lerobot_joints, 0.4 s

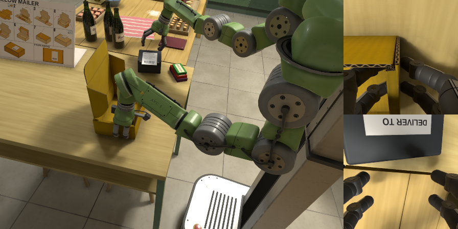R joints 33 44 30 22 51 -103 -20, 668 -473 856, 33 18 -93, 88 31 37, 78, tips 18 -47 147, 18 47 147, -18 46 147, -18 -47 147. L joints -11 -11 71 45 40 -123 -27, 541 121 810, 12 3 -99, -17 99 1, 7, tips 18 5 146, 18 -18 146, -18 -17 146, -18 7 145. Torso joints 644. Base. Camera 219 668 1538, 17 -69 -70, -94 -33 9
{"right_j1.pos": 32.5, "right_j2.pos": 44.0, "right_j3.pos": 29.6, "right_j4.pos": 22.4, "right_j5.pos": 51.4, "right_j6.pos": -102.7, "right_j7.pos": -20.4, "right_grip.pos": 62, "right_thumb_x.pos": 18.4, "right_thumb_y.pos": -47.2, "right_thumb_z.pos": 146.9, "right_index_x.pos": 18.4, "right_index_y.pos": 46.6, "right_index_z.pos": 146.6, "right_middle_x.pos": -18.4, "right_middle_y.pos": 46.4, "right_middle_z.pos": 146.7, "right_ring_x.pos": -18.4, "right_ring_y.pos": -46.8, "right_ring_z.pos": 146.9, "left_j1.pos": -10.8, "left_j2.pos": -10.9, "left_j3.pos": 71.2, "left_j4.pos": 45.5, "left_j5.pos": 40.0, "left_j6.pos": -123.1, "left_j7.pos": -27.5, "left_grip.pos": 6, "left_thumb_x.pos": 18.5, "left_thumb_y.pos": 5.2, "left_thumb_z.pos": 146.4, "left_index_x.pos": 18.4, "left_index_y.pos": -18.2, "left_index_z.pos": 146.2, "left_middle_x.pos": -18.4, "left_middle_y.pos": -17.1, "left_middle_z.pos": 146.1, "left_ring_x.pos": -18.4, "left_ring_y.pos": 6.5, "left_ring_z.pos": 145.0, "t1.pos": 643.9, "forward.pos": 0.0, "left.pos": 0.0, "turn_left.pos": 0.0}

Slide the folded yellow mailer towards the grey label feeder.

{"right_j1.pos": 31.5, "right_j2.pos": 37.5, "right_j3.pos": 31.3, "right_j4.pos": 25.6, "right_j5.pos": 49.7, "right_j6.pos": -99.6, "right_j7.pos": -20.7, "right_grip.pos": 62, "right_thumb_x.pos": 18.4, "right_thumb_y.pos": -47.0, "right_thumb_z.pos": 146.9, "right_index_x.pos": 18.4, "right_index_y.pos": 46.3, "right_index_z.pos": 146.5, "right_middle_x.pos": -18.4, "right_middle_y.pos": 46.5, "right_middle_z.pos": 146.3, "right_ring_x.pos": -18.4, "right_ring_y.pos": -46.3, "right_ring_z.pos": 146.9, "left_j1.pos": -10.8, "left_j2.pos": -11.3, "left_j3.pos": 74.9, "left_j4.pos": 44.6, "left_j5.pos": 42.3, "left_j6.pos": -127.0, "left_j7.pos": -25.2, "left_grip.pos": 24, "left_thumb_x.pos": 18.5, "left_thumb_y.pos": 21.4, "left_thumb_z.pos": 146.5, "left_index_x.pos": 18.4, "left_index_y.pos": -29.5, "left_index_z.pos": 146.4, "left_middle_x.pos": -18.4, "left_middle_y.pos": -28.8, "left_middle_z.pos": 146.3, "left_ring_x.pos": -18.4, "left_ring_y.pos": 20.5, "left_ring_z.pos": 146.1, "t1.pos": 644.1, "forward.pos": 0.0, "left.pos": 0.0, "turn_left.pos": 0.0}
